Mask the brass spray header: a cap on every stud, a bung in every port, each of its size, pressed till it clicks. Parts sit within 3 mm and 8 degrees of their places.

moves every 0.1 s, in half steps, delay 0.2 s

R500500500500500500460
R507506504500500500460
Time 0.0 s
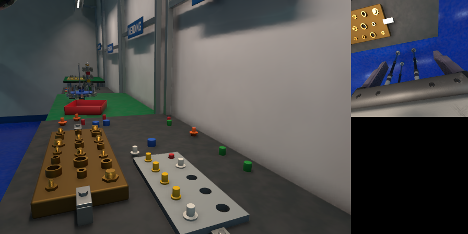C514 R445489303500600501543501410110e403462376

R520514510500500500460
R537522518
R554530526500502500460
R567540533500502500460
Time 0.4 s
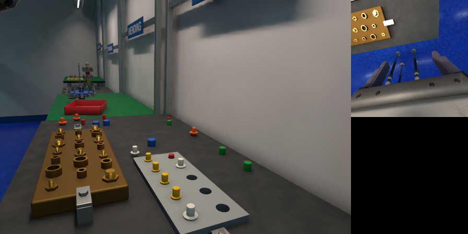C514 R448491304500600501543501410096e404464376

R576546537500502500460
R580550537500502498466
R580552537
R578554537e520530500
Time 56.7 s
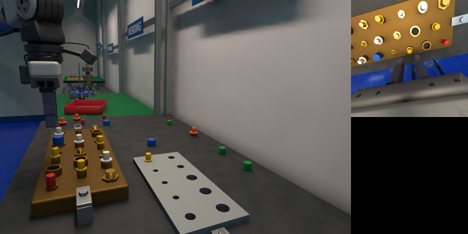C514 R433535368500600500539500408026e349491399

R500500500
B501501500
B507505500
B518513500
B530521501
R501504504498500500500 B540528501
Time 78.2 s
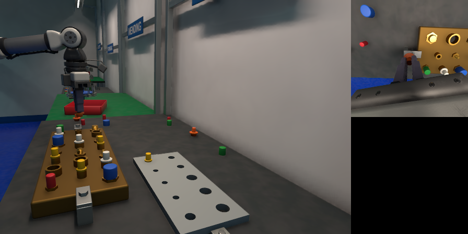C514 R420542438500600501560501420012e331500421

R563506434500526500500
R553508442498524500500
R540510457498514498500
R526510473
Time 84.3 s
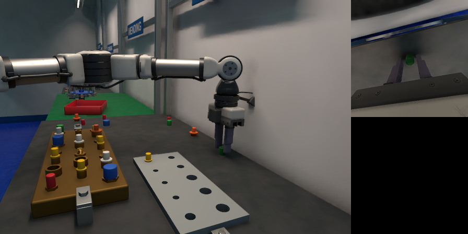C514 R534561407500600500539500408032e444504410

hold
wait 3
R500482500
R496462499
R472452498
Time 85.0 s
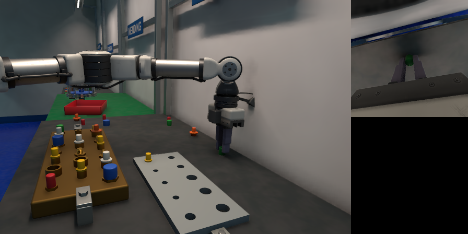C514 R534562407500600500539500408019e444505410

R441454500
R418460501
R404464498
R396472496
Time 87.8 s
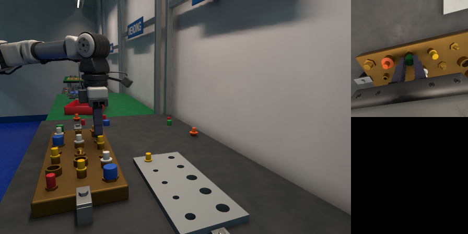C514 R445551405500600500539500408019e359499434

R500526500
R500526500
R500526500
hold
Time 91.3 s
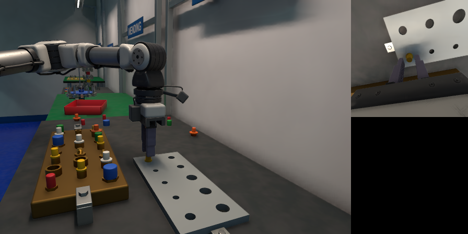C514 R482558385500600500539500408026e405497432

R500504502
hold
hold
hold
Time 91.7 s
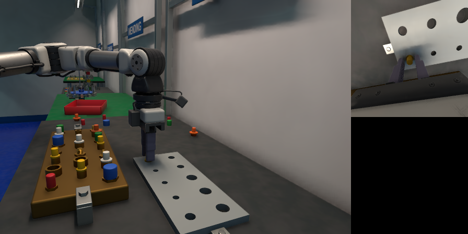C514 R482559385501600500539500408026e404499433

hold
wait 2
R500480498
R498460502
R481450510
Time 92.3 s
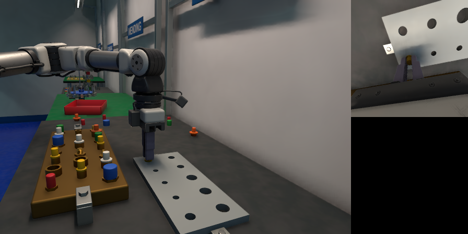C514 R482559385500600500539500408012e404499433

R462448523
R442448533
R430452540
R423462545
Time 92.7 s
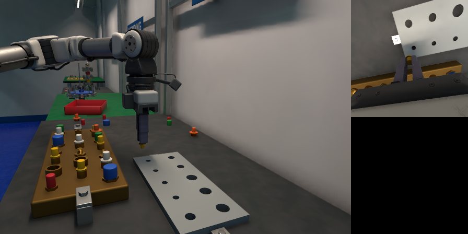C514 R478549388501600500539500408012e399494433

R420470549
R418476550
R418482550
R416488548
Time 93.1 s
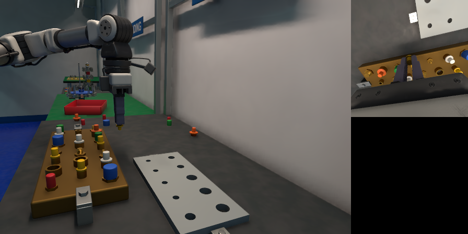C514 R460540399501600500539499408012e379492435

R416494550502500502500
R416502550
R418510548e406520472
R429520544
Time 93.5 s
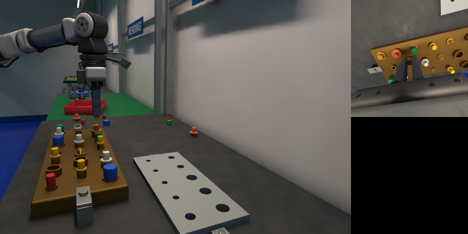C514 R443538408500600500539500408012e357494432

R442526535
R460528524
R476524515
R491514506
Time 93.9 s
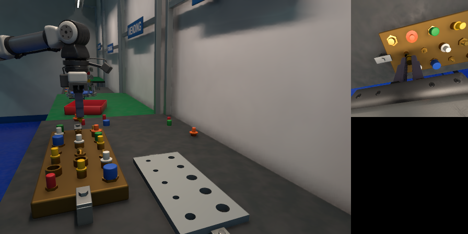C514 R427542418500600500539500408012e339500426

R498504502
hold
hold
R500508500
R502518500
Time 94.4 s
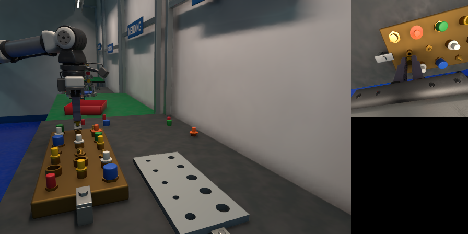C514 R424545419500600500539500408012e336503425

R502524500
R500524500
R500524500
R500524498
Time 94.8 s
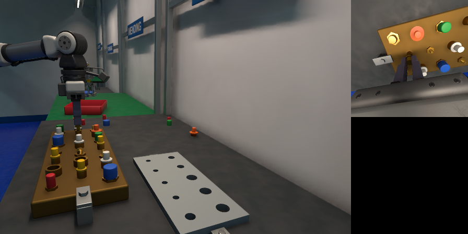C514 R425548419500600500539500408012e336504425

R500528500
R500532500
R500528500
hold
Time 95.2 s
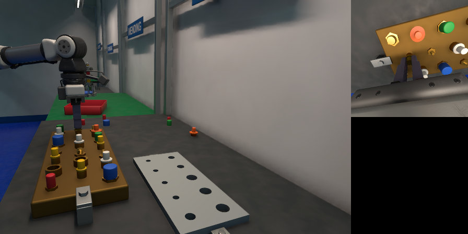C514 R425551419500600500539500408012e335506425

hold
R500512500500500500514
R500502500
R500500500
hold
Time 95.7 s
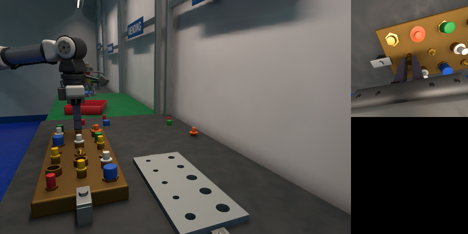C514 R425551419500600500539500408012e335506425

hold
hold
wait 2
R500480500
R501462504500498500512
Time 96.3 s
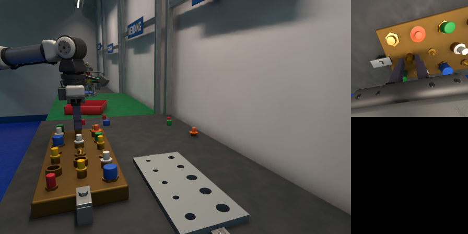C514 R425551419500600500539500408026e335506425

R502462527500490500500
R504470556498482502500
R506482579498478502500
R508494590500478500500
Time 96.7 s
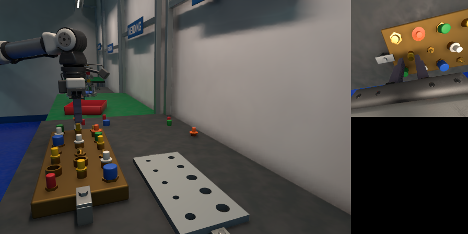C514 R425545422501600501542500409026e336503425

R509502594502478500500
R509508594502476500500
R509514594502476498500
R509518594500478498500
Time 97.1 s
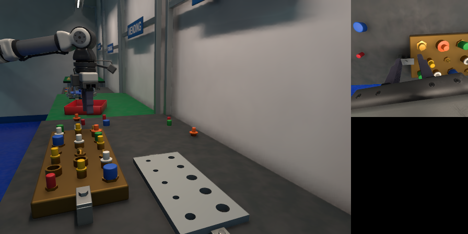C514 R426543440500600499557500418038e339501426

R509522594500478500500
R508528590502476500500
R506532579502476500500
R506532567502478500500
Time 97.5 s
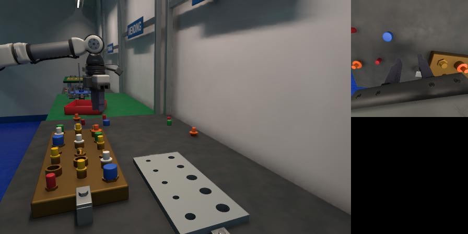C514 R428546461500600499570499429038e345502429

R506528548
R504522529
R501512513
hold
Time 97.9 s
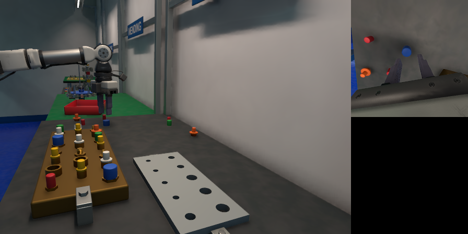C514 R429553475500600500580500440038e351505432

hold
hold
hold
R500524500
R498546500
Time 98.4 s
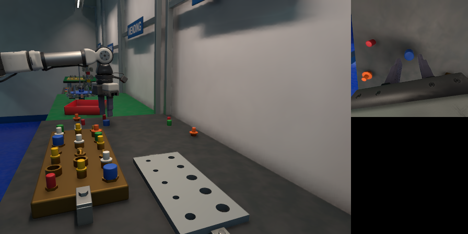C514 R430554477500600500580500440038e351505432

R498540500
R500520500500498500462
R500508500
R500504500
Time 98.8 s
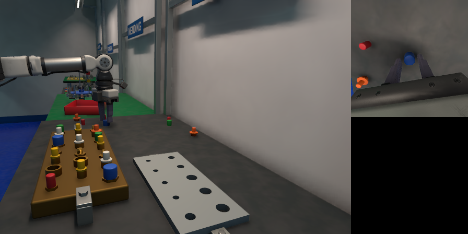C514 R429561477500600500580500440038e351509432

R500502500
hold
hold
hold
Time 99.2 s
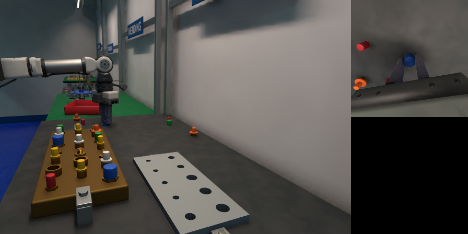C514 R429562477500600500580500440026e351509432

hold
R500482500
R501460496500502500500
R502448480500512500500
R503448458500522500500
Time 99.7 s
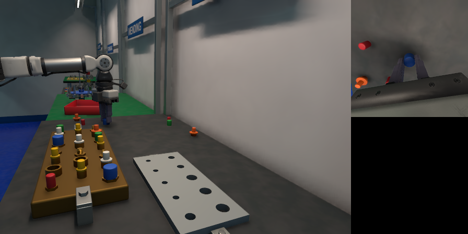C514 R429559477500600500580500440025e351509432

R505452438500528500500
R506458422500528500500
R506468411498526500500
R507478408498528500500
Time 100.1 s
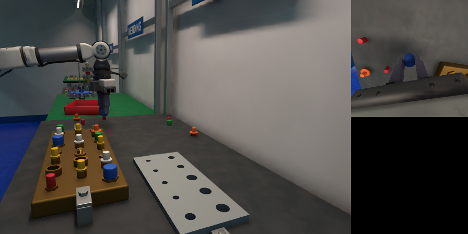C514 R430548466500600501569501428025e348503431

R508488406498528500500
R507494408500526500500
R508502416500526502500
R507508428498526502500
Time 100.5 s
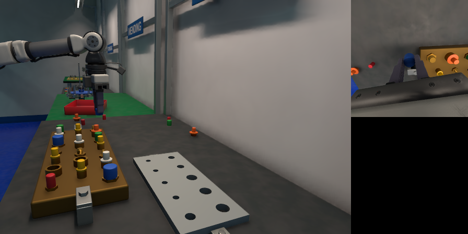C514 R432544446500600501553500415025e344501429

R505510448498516500500
R503512468
R501508484
hold
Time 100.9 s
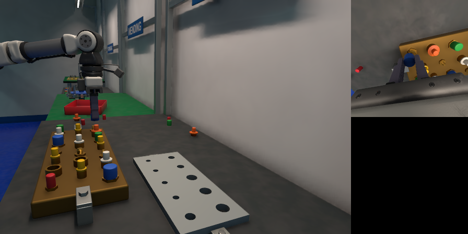C514 R433546432500600500540500408025e344501429

hold
hold
R500508500
R502518500
R502524500
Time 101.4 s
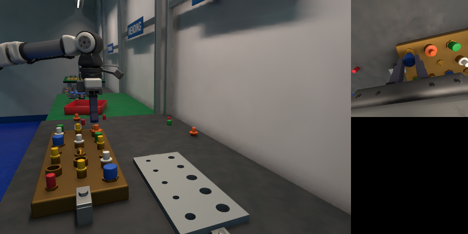C514 R433546431500600500540500408025e344502429

R500524500
R500524500
R500524500
R500520500
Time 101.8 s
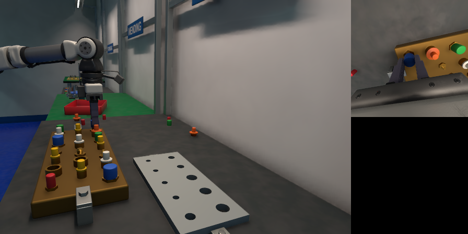C514 R434551431500600500540500408025e344504429

R500524500
R500526500
hold
hold
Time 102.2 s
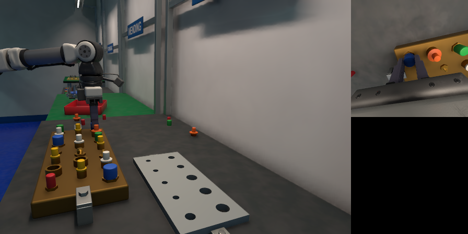C514 R433553431501600501540500408025e343505429

R500512500498500502513
R500502500
R500500500
hold
hold
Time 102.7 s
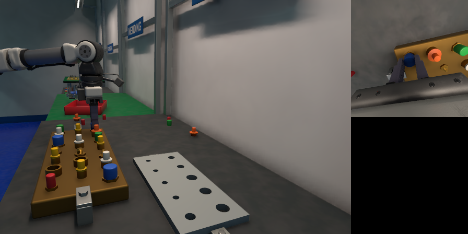C514 R433553431500600500540500408025e343505429

hold
hold
hold
R500480500
R499462504500498500489
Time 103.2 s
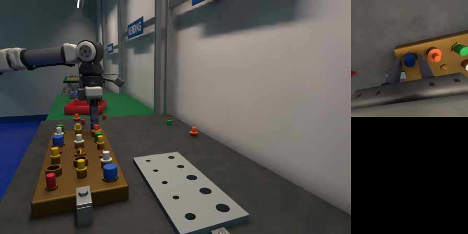C514 R433553431500600500540500408038e343505429

R494462527500488500500
R490472557500478500500
R485482581500472500500
R483490592500470500500
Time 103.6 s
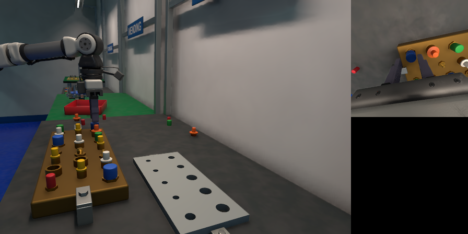C514 R433547433500600500543500410036e343502429

R482498594500470500500
R482502594500470500500
R482506596502470500500
R482510596502472500500
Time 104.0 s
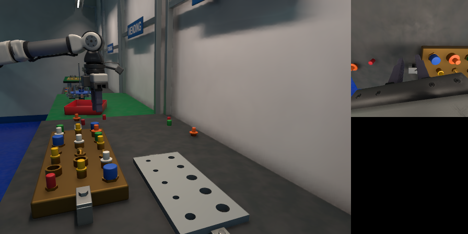C514 R429544452500600499562499421027e343501428

R482514596500472500500
R484516595500470500500
R484520595502470500500
R484522593502472500500
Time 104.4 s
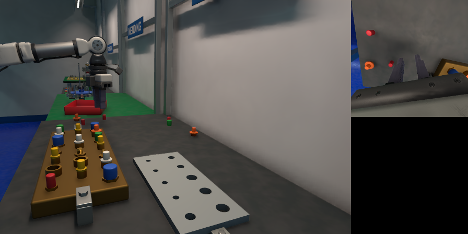C514 R425546473500600499578499437027e347501430

R485524583502472500500
R488526567502472500500
R492524549502482500500
R495520532
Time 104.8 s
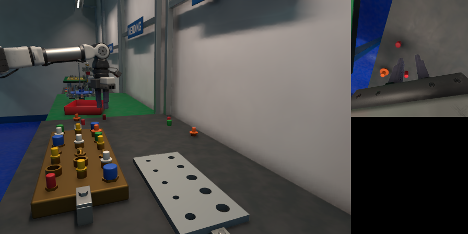C514 R422550491500600499588500453027e355502433

R499512516
hold
hold
hold
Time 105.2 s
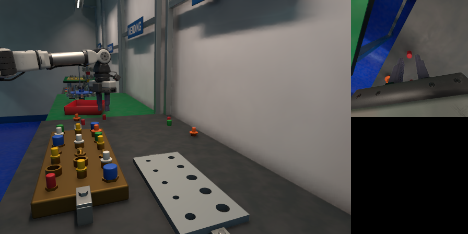C514 R420554501500600500593500463027e359504434

R500522498
R500544498
R500538500
R500520500500500500473
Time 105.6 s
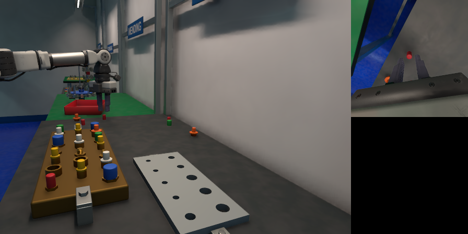C514 R420556500500600500593500463027e359505434

hold
R500504500
hold
hold
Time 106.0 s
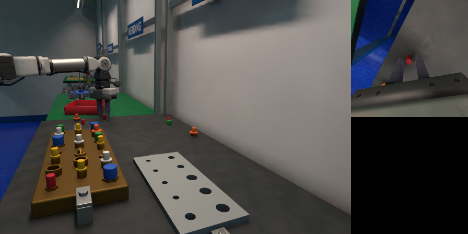C514 R420562500500600500593500463027e359508434

R500500500
hold
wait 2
R500480500
R501462496500502500500
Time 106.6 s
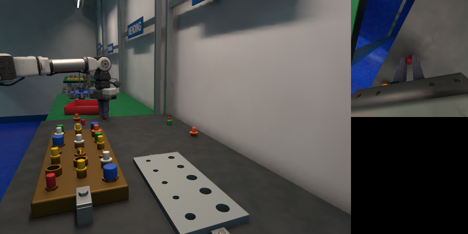C514 R420562500500600500593500463014e359508434

R502454472500510500500
R505454446500518500500
R508454424500522500500e454488484
R509458410498522500500
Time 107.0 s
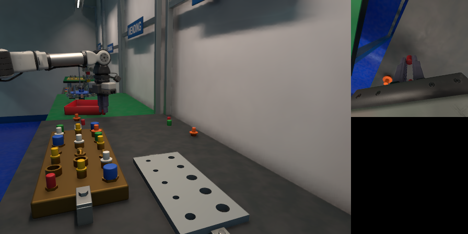C514 R421554496500600501591500458014e357504434

R510464404498524500500
R509468402498524500500
R509472398498522500500
R511476398498522500500
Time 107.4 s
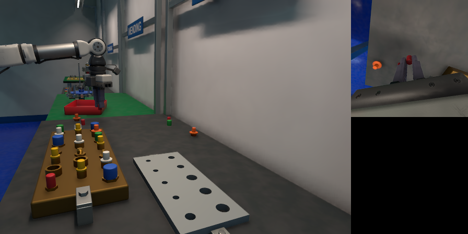C514 R422546480500600501583500445014e347501430

R511482398498524502500
R511484398498524502500
R509486398500522500500
R510488396500522500500e484466486
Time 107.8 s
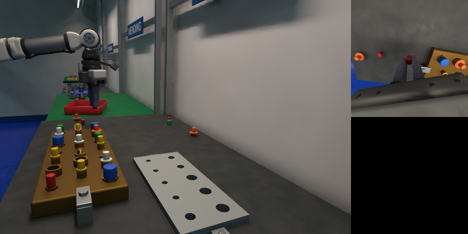C514 R425541455500600500571500430014e341499427

R512494396498524500500e490460488
R512500394498524500500e499482496
R512508396498522500500e508496502
R511514400498524500500
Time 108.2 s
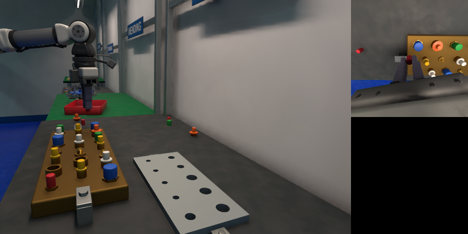C514 R427539432500600501558501418014e338493425

R511522410498524500500
R509528426498522500500
R506528450
R504524470
